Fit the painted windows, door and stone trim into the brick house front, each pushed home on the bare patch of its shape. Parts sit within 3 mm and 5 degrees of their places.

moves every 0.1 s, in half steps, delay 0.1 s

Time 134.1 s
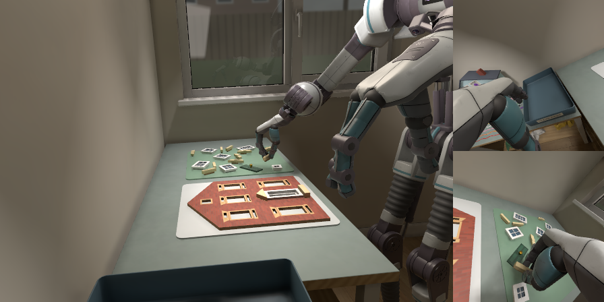C516 R538585548499600501419499558006t521544653i530569655m506571654e612534636 L549532347500600500596500529119t521513652i530370654m506370654e684507353

R448502413498462500500
R448502413498462500500
R450500413498462502500
R450500413497462503500
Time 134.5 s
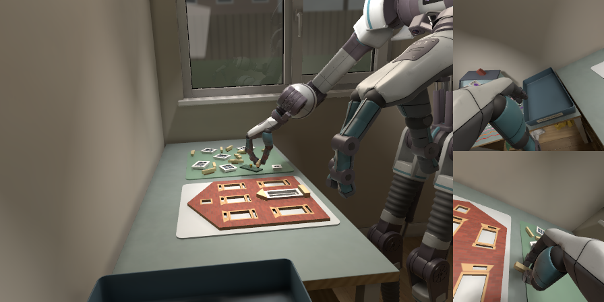C516 R526585528499600502405498532006t521544653i530569655m506571654e599536624 L549532347500600500596500529119t521513652i530370654m506370654e684507353

R448500413497462503500e456496459
R448504415498462502500
R455512426498466500500t503517494
R467524442498474500500
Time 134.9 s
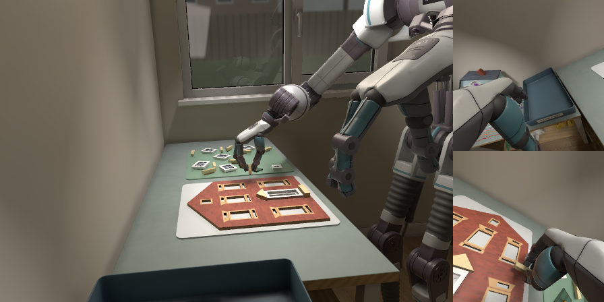C516 R516585513497600501400497509006t521544653i530569655m506571654e592536617 L549532347500600500596500529119t521513652i530370654m506370654e684507353

R480528466496484501500
R493524485
R500516498
hold
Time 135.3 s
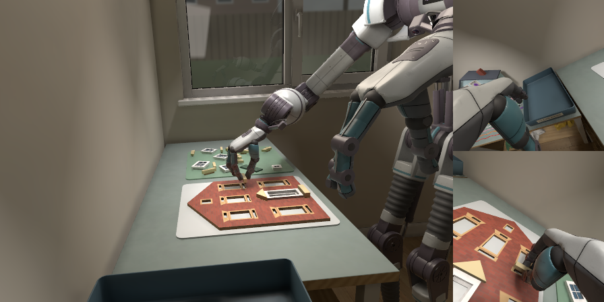C516 R511589505498600500400498496006t522544653i530570655m506571654e589537612 L549532346500600500596500529119t521513652i530370654m506370654e684507353

hold
hold
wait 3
R500502500
R500508502500498502500
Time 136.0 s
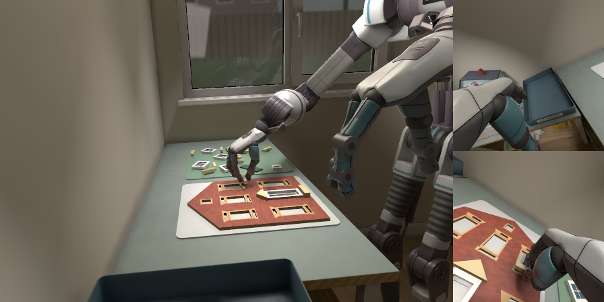C516 R511590505497600499400497496006t522544653i530570655m506571654e590537612 L549532347500600500596500529119t521513652i530370654m506370654e685507353

R502512502
R500510502
R496506501
R494506501
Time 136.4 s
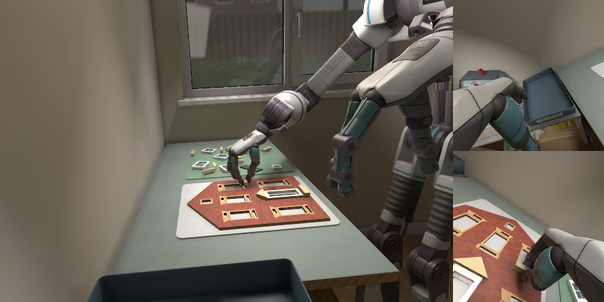C516 R512592505497600499400497495006t522544653i530570655m506571654e591538612 L549532347500600500596500529119t521513652i530370654m506370654e685507353

R496506501
R496506501
R498504500
R498506500
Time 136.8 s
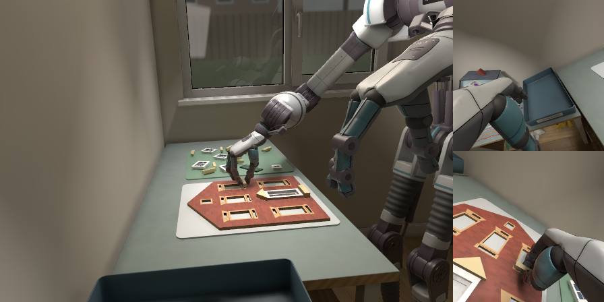C516 R511593505497600499400497495006t522544653i530570655m506571654e591538612 L549532347500600500596500529119t521513652i530370654m506370654e685507353

R500506500
R500508500
R500506500
hold
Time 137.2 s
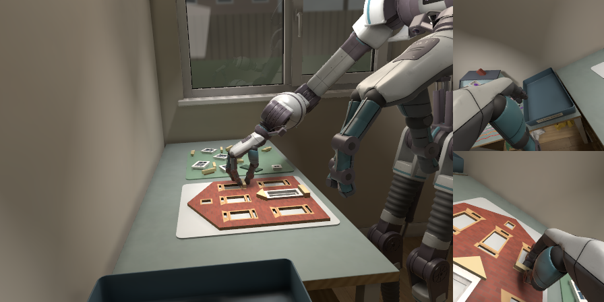C516 R511594505497600499400497495006t522544653i530570655m506571654e591538612 L549532347500600500596500529119t521513652i530370654m506370654e685507353

Rt504517495i499488496m500494497
R498500500
R498498500
hold
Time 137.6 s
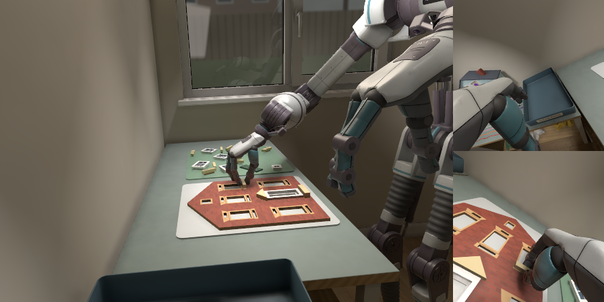C516 R511594505497600499400497495006t522544653i530570655m506571654e591538612 L549532347500600500596500529119t521513652i530370654m506370654e685507353

hold
hold
hold
R498498500t502510497i500493498m500497499
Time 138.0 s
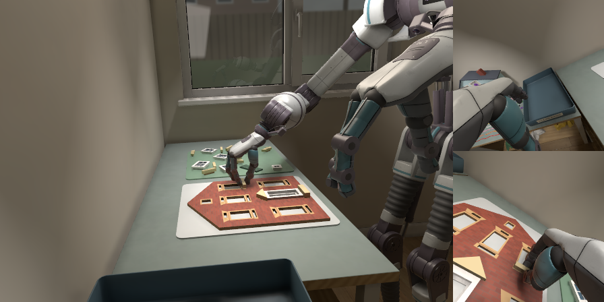C516 R511594505497600499400497495006t522544653i530569655m506571654e591538612 L549532347500600500596500529119t521513652i530370654m506370654e685507353

Rt500502500i500499500m500499500
R500496500t500499500i500501500m500501500
R500498500
R500496500t500500499i500501499m500501499
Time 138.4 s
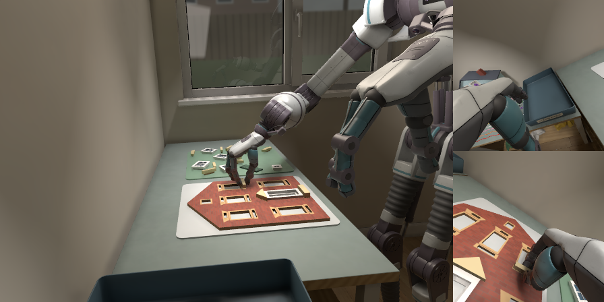C516 R510593505497600499400497495009t522542654i530570655m506571654e591538612 L549532347500600500596500529119t521513652i530370654m506370654e685507353

R500494500t500499500i500501500m500501500
R502486500500500498500t500496500i500504500m500504500
R506482499501500494500i500504500
R516482500t500498500i500504500
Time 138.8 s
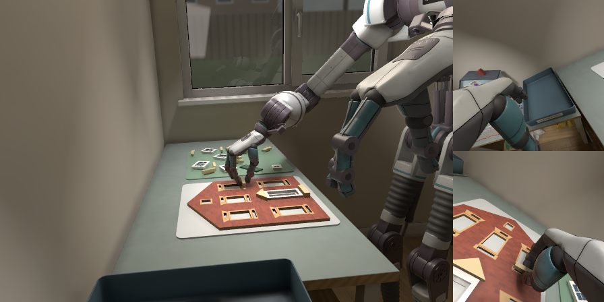C516 R511592505497600499400497495012t522541653i530572655m506573654e591538612 L549532347500600500596500529119t521513652i530370654m506370654e685507353

R525488501i500503500
R525498501t500501500
R515504501
R506510501m500501501
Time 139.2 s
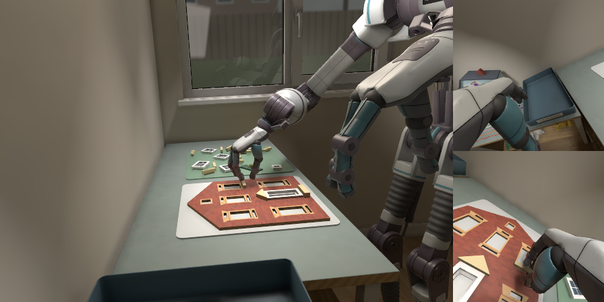C516 R515589505499600499400499495018t522538653i530577655m506576654e591537613 L549532347500600500596500529119t521513652i530370654m506370654e685507353

R502514502
hold
R500504502
R498494500
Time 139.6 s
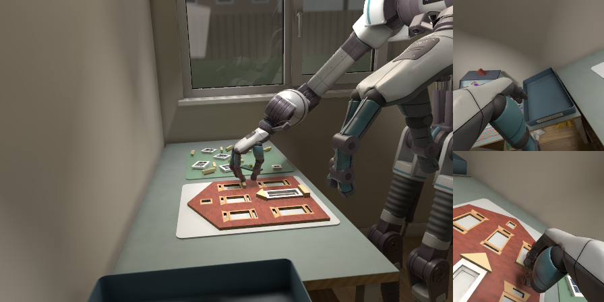C516 R515591505499600499400499495018t522539653i530577655m506577655e592538613 L549532347500600500596500529119t521513652i530370654m506370654e685507353

R496484501
R496484501
R498492500
hold
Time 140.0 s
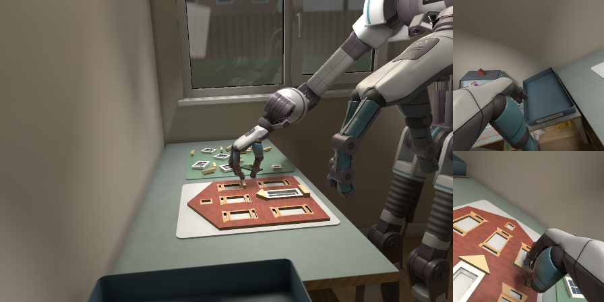C516 R515589505499600500400499495018t522539653i530577655m506577655e591537613 L549532347500600500596500529119t521513652i530370654m506370654e685507353

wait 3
R500502500
R500504500
hold
hold
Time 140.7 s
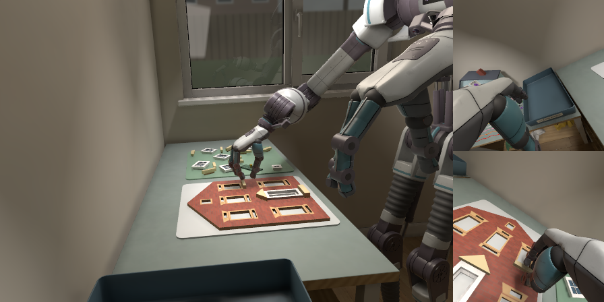C516 R515589505499600500400499495018t522539653i530577655m506577655e591537613 L549532347500600500596500529119t521513652i530370654m506370654e685507353

hold
R501496512
R500492529500498500500t499499500i500501500m500501500
R498492554500494500500t499497500i500503500m500503500e506470554
R498496572500492500500e512458571
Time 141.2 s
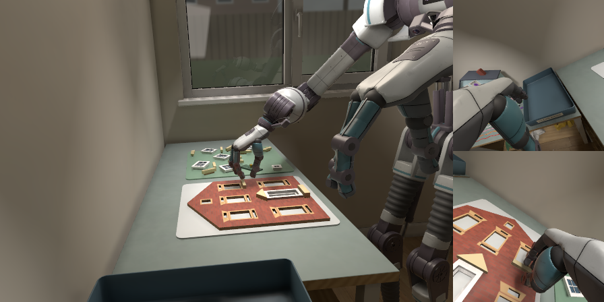C516 R515588508499600500400499495018t522539653i530577655m506577655e592536615 L549532346500600500596500529119t521513652i530370654m506370654e685507353

R494500593500492500500
R494500604500492498500t500499500
R494500610500490498500
R494500610500490500500
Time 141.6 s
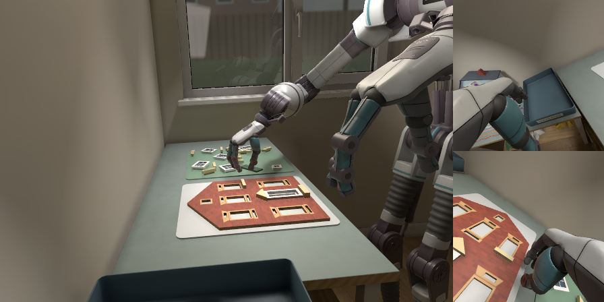C516 R514588525499600500401499489024t521536653i530580655m506580655e596527631 L549532347500600500596500529119t521513652i530370654m506370654e685507353

R493500608500490500500e529422586
R493500608500490500500e526418580
R493498608500490500500
R496502610500490498500
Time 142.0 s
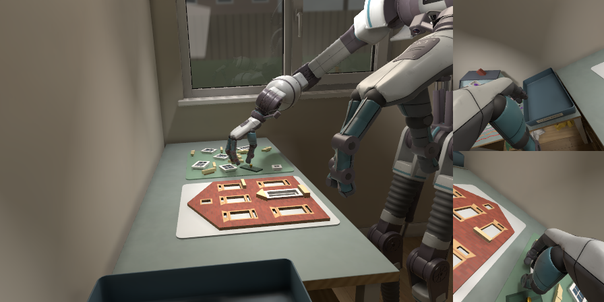C516 R513588547499600500402499482024t521536653i530580655m506580655e602512649 L549532347499600500596500529119t521513652i530370654m506370654e685507353

R493498608498490498500
R491498608500490500500
R495502608500490500500
R493500606500492500500
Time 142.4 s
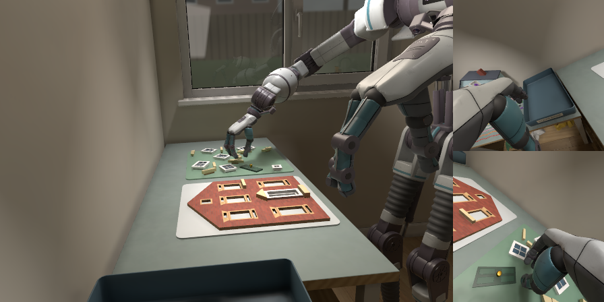C516 R512588570500600500403499475024t521536653i530580655m506580655e608495661 L549532347500600500596500529119t521513652i530370654m506370654e685507353

R495502595500492498500
R494506575500494500500
R498512548500496500500
R499514525
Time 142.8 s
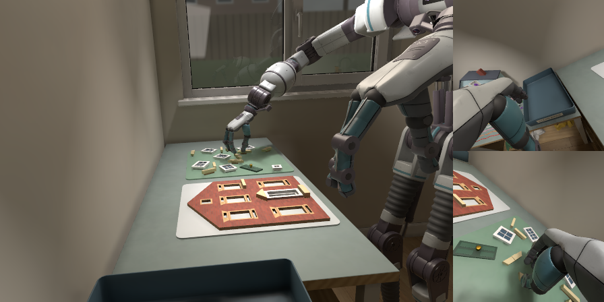C516 R511588589500600500405499469024t521536653i530580655m506580655e611482668 L549532347500600500596500529119t521513652i530370654m506370654e685507353

R500508510
hold
R500500500
hold
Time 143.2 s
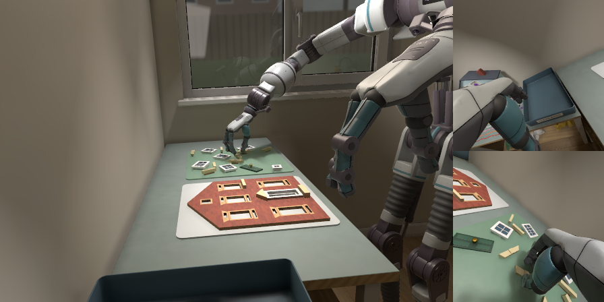C516 R511590592500600500405499469024t521536653i530580655m506580655e612480668 L549532347500600500596500529119t521513652i530370654m506370654e685507353

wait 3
R500506500500498500500
R500514500
R500520500500498498500
R498522500t500502500i500497500m500497500
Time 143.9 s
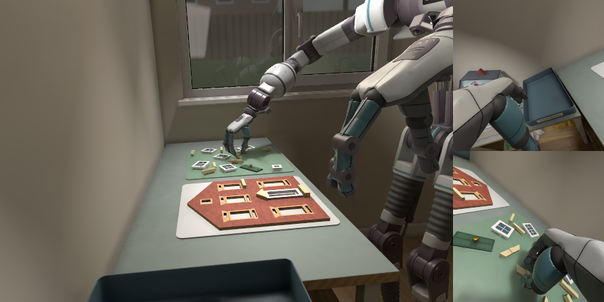C516 R511592592500600500405500468024t521536653i530580655m506580655e612481668 L549532347500600500596500529119t521513652i530370654m506370654e685507353

R498518498t500506500i500494500m500494500
R500514498i500494500
R500508500t500505500i500493500m500494500
Rt500500499i500496500m500494500
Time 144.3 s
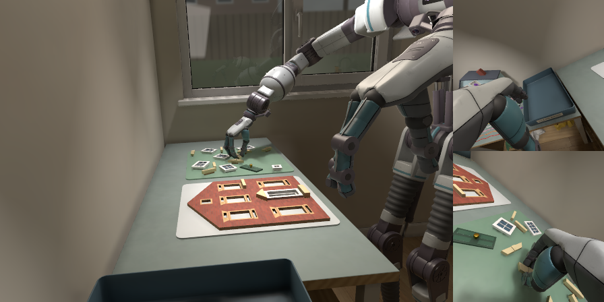C516 R511595592501600499406500467014t521540654i530575655m506575655e611484667 L549532347500600500596500529119t521513652i530370654m506370654e685507353

Rt500504499i500497499m500498499
Rt501512497i499494497m500498498
R500502500t502519494i499491496m500497497
Rt502519494i499489496m500495497
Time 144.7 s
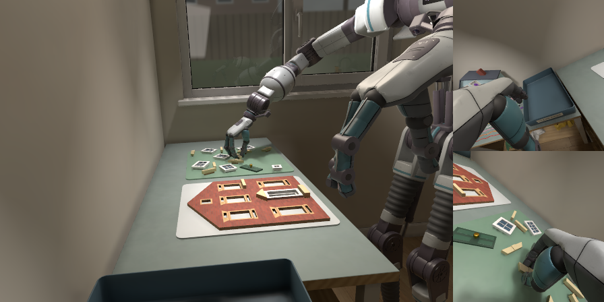C516 R511596592500600499406500467012t521541653i530573655m506573655e611484667 L549532347500600500596500529119t521513652i530370654m506370654e685507353

Ri500488496
Rm500494498
hold
hold
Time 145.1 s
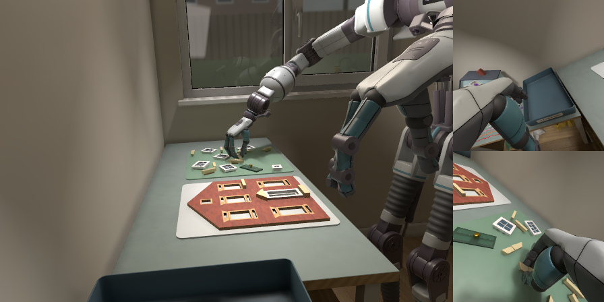C516 R511596592500600499406500467011t521542653i530573655m506574654e611485667 L549532347500600500596500529119t521513652i530370654m506370654e685507353

R500502500t501509498i500494498m500497499
Rt500501500i499500500m500500499
Rt500499500i500501500m500501500
Ri500501500
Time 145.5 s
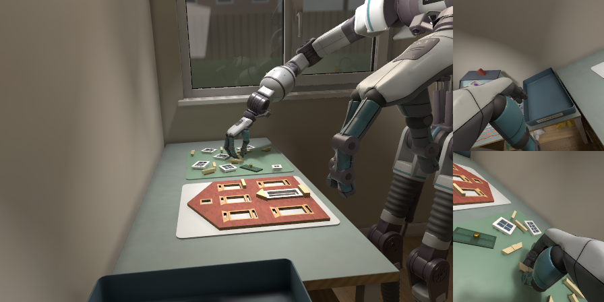C516 R511596592500600499406500467013t521541653i530574655m505574654e611485667 L549532347500600500596500529119t521513652i530370654m506370654e685507353

R500504500t500500499i500501500m500501500
Rt500499500i500501500m500502500
Rt500495500i500505500m500506500
Rt500499500i500498500m500498500
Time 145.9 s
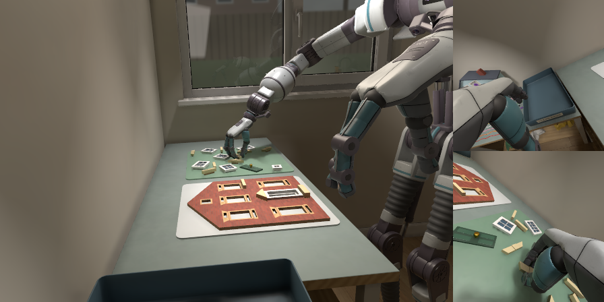C516 R511596592501600500406500467016t521540653i530576655m505576655e611485667 L549532347500600500596500529119t521513652i530370654m506370654e685507353

Ri500494500m500495500
Rt501501500i500494500m500495500
Ri500493500m500494500
Ri500498499m500494500
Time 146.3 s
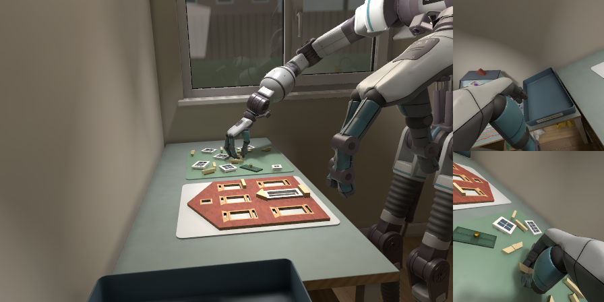C516 R511596592500600499406500467015t521538653i530572655m505573655e611485667 L549532347500600500596500529119t521513652i530370654m506370654e685507353

hold
R500502500t500506499i500496498m501500499
Rt500513497i500491498m501499498
Rt501519494i499487496m501497497
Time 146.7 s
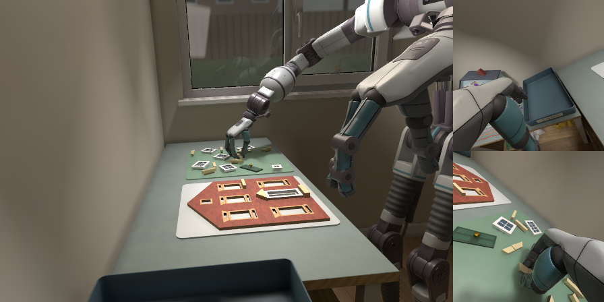C516 R511596592500600500406500467013t522537653i530570654m506570655e611485667 L549532347500600500596500529119t521513652i530370654m506370654e685507353

Rt502519495m500495498
Ri499487496m500493498
Rm500493497
Ri500487495
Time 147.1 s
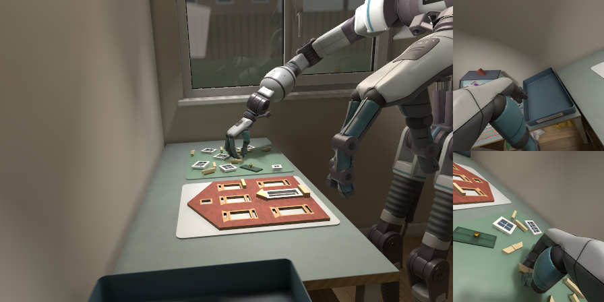C516 R511596592500600499406500467011t521539653i530569655m506571655e611485667 L549532347500600500596500529119t521513652i530370654m506370654e685507353

hold
hold
hold
R500484500
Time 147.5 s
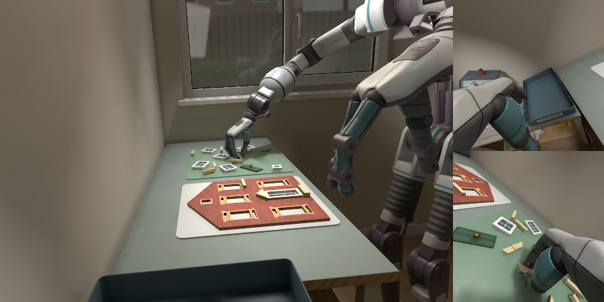C516 R511596592500600499406500467011t521538653i530569655m506570654e611485667 L549532347500600500596500529119t521513652i530370654m506370654e685507353

R502466498
R502450479500502500500
R508452455500504500500
R514468425500508500500
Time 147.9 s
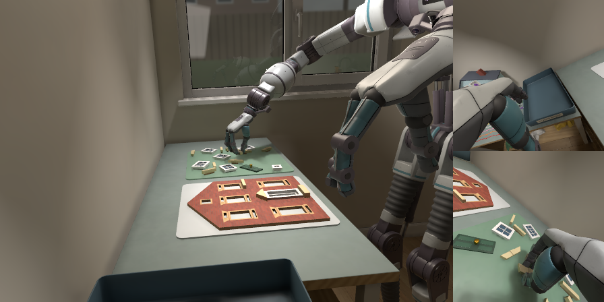C516 R511589590500600499405500468011t521538653i530569655m506570654e612482668 L549532347500600500596500529119t521513652i530370654m506370654e684507353

R518484404500510500500e485550477
R519496391500510500500e480568467
R517498392498510500500
R519502393498512500500
